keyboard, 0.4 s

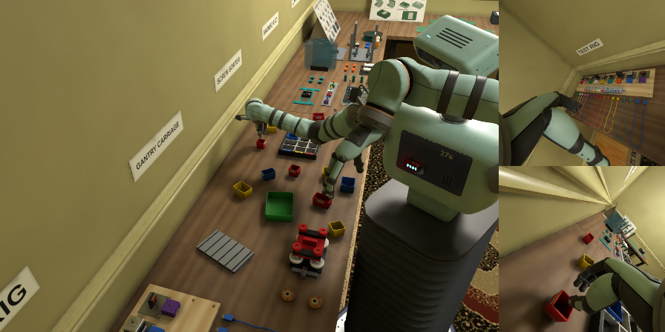R 13 920 1491, 1 100 0, 37 0 93, 16, tips 13 26 105, 20 53 105, 6 54 105. L 162 471 585, 1 100 0, 76 0 65, 81, tips 13 10 103, 18 -89 104, 3 -90 105. Base. Camera 985, -3 59 81, 100 4 0

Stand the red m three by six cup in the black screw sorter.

R> f1
